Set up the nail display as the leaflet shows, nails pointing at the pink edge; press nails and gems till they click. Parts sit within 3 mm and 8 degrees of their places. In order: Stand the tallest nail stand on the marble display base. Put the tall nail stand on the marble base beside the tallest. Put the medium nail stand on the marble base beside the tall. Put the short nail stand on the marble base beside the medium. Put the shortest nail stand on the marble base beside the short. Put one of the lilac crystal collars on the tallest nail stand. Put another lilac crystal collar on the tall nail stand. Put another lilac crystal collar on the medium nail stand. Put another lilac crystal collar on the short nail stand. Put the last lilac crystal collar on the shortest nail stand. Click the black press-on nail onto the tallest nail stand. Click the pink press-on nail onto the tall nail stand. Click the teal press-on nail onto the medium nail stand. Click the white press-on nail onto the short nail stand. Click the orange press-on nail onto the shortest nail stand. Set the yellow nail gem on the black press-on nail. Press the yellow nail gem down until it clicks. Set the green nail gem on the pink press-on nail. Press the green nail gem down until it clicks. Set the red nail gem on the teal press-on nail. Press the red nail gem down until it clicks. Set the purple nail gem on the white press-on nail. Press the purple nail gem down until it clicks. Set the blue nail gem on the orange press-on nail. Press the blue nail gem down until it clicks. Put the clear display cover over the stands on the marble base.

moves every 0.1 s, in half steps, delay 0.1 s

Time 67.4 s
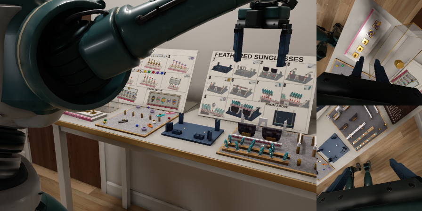C516 R561522421500600500561500421110e540480350 L429566537500600501519500598029e355512513

Re500494500 L611498495e601486549
L611506495
L613510494
L611516495
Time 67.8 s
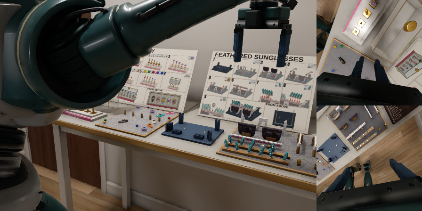C516 R561522421500600500561500421110e540479350 L453566536499600500519500598029e376510524

L608522497
L607532495
L605538494e605508501
L599548495e598512494
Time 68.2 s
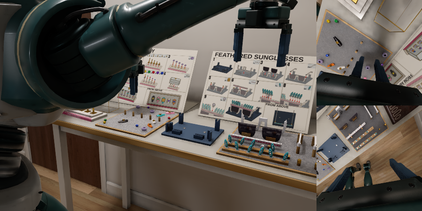C516 R561522421500600500561500421110e540479350 L476572535499600500519500598029e399511528

L586556497502498499500
L559558500
L533548500
L511530502
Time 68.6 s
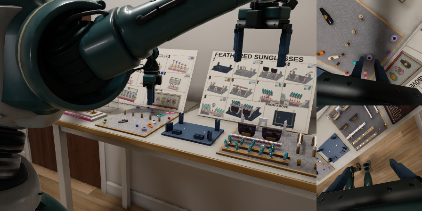C516 R561522421500600500561500421110e540480350 L492583534499600501518499598029e418515526

hold
hold
L500500500
L500502500
L500516500500502500500
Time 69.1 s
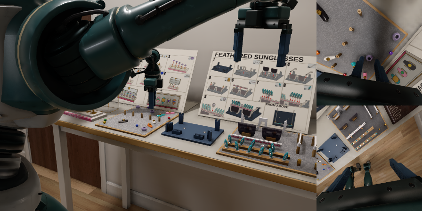C516 R561522421500600500561500421110e540480350 L493585534499600501518499598029e420517525

L500530500
L500530500
L500520500
hold
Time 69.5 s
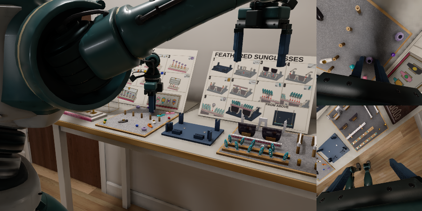C516 R561522421500600500561500421110e540480350 L493590534499600501519499598029e420519525

L498504501
L498502501500500500481
hold
hold
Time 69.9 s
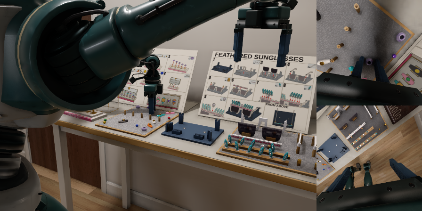C516 R561522421500600500561500421110e540480350 L493591534499600501519499598029e420520525

hold
L500496500
L494480499
L483460499
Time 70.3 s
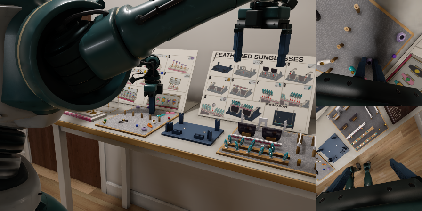C516 R561522421500600500561500421110e540480350 L493591534499600501519499598018e420520525

L458444498
L432440499
L415440500
L406448499498502501500
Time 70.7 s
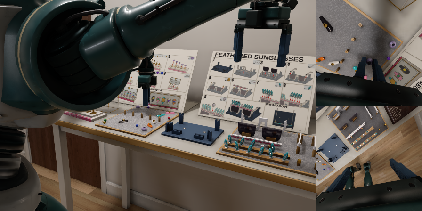C516 R561522421500600500561500421110e540480350 L485581534500600502519498598018e410515527

L401456498
L399460499
L396464498
L395468496
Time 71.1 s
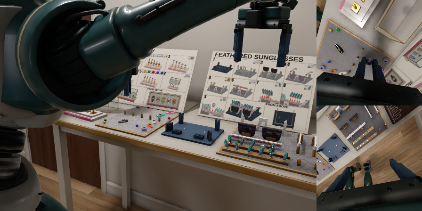C516 R561522421500600500561500421110e540480350 L464571534500600501520499598018e389511527

L394476497
L392482499
L389490498498502501500
L390500500
